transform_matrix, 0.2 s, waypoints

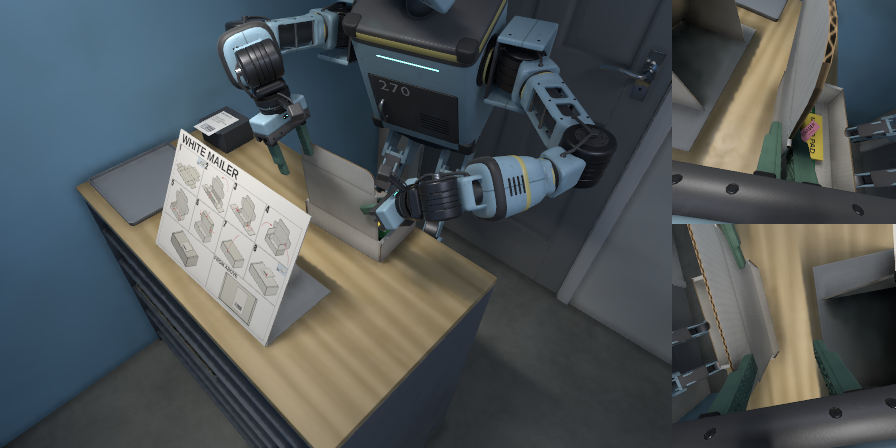R 578 -50 260, -6 24 -97, 98 -15 -10, 62. L 538 104 166, -19 -78 -60, -98 16 10, 7. Base. Camera 1185 434 836, -60 -38 -71, -53 85 -2
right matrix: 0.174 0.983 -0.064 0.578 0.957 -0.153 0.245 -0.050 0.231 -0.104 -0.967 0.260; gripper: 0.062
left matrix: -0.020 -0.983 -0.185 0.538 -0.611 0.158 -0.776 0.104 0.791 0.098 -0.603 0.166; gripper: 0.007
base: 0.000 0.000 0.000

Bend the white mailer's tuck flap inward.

right matrix: 0.168 0.984 -0.059 0.569 0.959 -0.150 0.240 -0.039 0.227 -0.097 -0.969 0.260; gripper: 0.068
left matrix: -0.021 -0.984 -0.179 0.539 -0.615 0.154 -0.773 0.104 0.788 0.094 -0.609 0.166; gripper: 0.000
